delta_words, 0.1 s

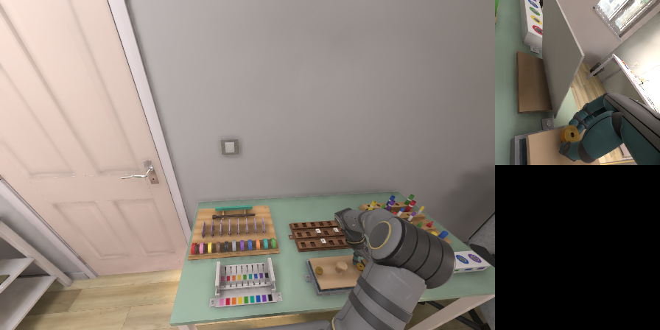R 434 661 325, 0 100 0, 68 0 -73, 22, tips 12 19 105, 18 53 106, 4 52 106. Base. Camera 723, 0 53 85, 100 0 0

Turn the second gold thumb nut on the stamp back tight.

R left 1 cw 37 close 17t502518495i500489497m500495497 B500500500
